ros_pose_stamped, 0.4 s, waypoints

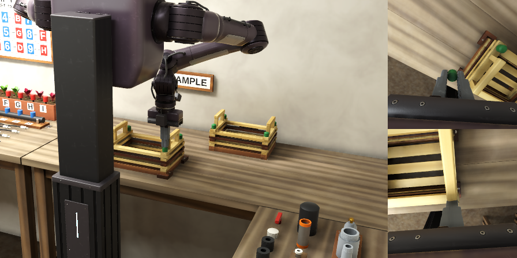R 215 -102 920, 1 -1 -100, 2 -100 1, 0. L 255 188 968, 0 0 -100, 45 -89 0, 18. Base. Camera -1244 -744 1535, 88 33 -33, 36 -93 4
right_pose: {position: {x: 0.2148, y: -0.1024, z: 0.9198}, orientation: {x: 1.000, y: 0.012, z: 0.004, w: 0.004}}
right_gripper: {position: 0.0000}
left_pose: {position: {x: 0.2547, y: 0.1877, z: 0.9677}, orientation: {x: 0.972, y: 0.233, z: 0.001, w: 0.000}}
left_gripper: {position: 0.0178}
base: {forward: 0.0000, left: 0.0000, turn_left: 0.000}

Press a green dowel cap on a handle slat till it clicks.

right_pose: {position: {x: 0.2151, y: -0.1036, z: 0.9133}, orientation: {x: 1.000, y: 0.011, z: 0.001, w: 0.004}}
left_pose: {position: {x: 0.2140, y: 0.1118, z: 0.9550}, orientation: {x: 1.000, y: 0.025, z: -0.003, w: 0.003}}
left_gripper: {position: 0.0000}
base: {forward: 0.0000, left: 0.0001, turn_left: 0.000}
